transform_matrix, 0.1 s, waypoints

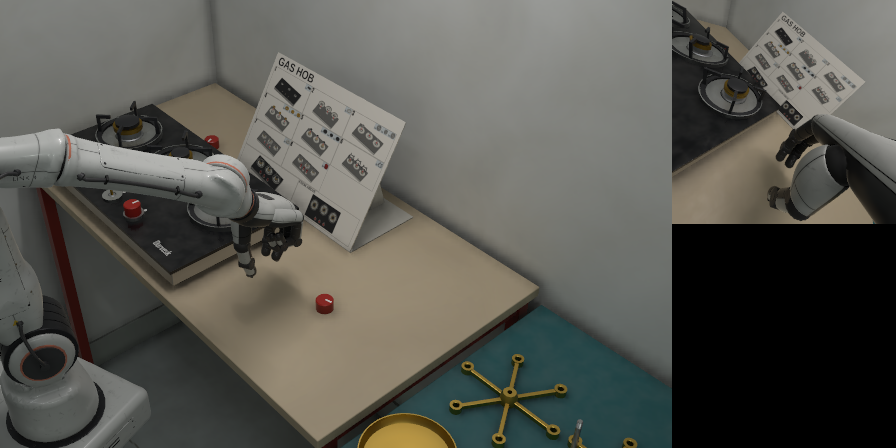R 479 -166 94, -2 2 -100, 100 -5 -2, 44, tips 21 33 177, 33 99 178, 8 99 178, -14 57 94, -30 56 85. Base. Camera -591 -940 1187, 69 39 -61, 49 -87 0
matrix: 0.047 0.999 -0.018 0.479 0.999 -0.047 0.020 -0.166 0.019 -0.019 -1.000 0.094; gripper: 0.044; thumb: 0.021 0.033 0.177; index: 0.033 0.099 0.178; middle: 0.008 0.099 0.178; ring: -0.014 0.057 0.094; little: -0.030 0.056 0.085
base: 0.000 0.000 0.000

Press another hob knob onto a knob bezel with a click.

matrix: 0.164 0.986 -0.015 0.483 0.986 -0.164 0.002 -0.188 -0.001 -0.015 -1.000 0.090; little: -0.030 0.056 0.084
